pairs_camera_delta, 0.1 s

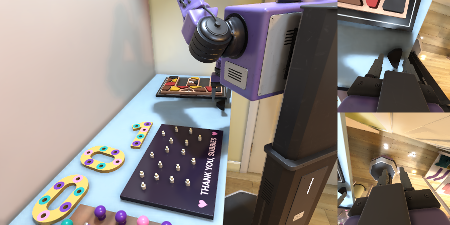R 576 -272 1098, 6 87 49, 99 -13 11, 33. L 241 -60 974, 6 87 49, 97 7 -23, 55. Base. Camera 473, -6 -87 -49

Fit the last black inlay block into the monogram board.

R: position x=+0 y=+0 z=+0 | L: position x=+0 y=+3 z=+2 | base forward=+0 left=+0 turn_left=+0.0
